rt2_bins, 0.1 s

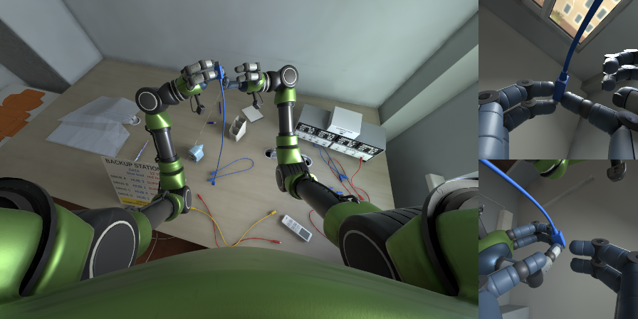R 486 24 1358, -60 54 59, -22 -82 53, 25, tips 0 -22 130, 12 20 131, -12 21 131. L 463 50 1398, -29 -73 61, 71 -59 -37, 4, tips 0 11 129, 12 -12 130, -12 -9 130. Base. Head 0 62. Camera 99 1 1626, 47 0 -88, 0 -100 0

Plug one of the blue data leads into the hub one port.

0 128 128 128 128 128 128 204 128 128 128 128 128 128 128 128 128 128 128 128 128 128 128 254 128 128 128 128 128 128 128 128 128 128 128 128 128 128
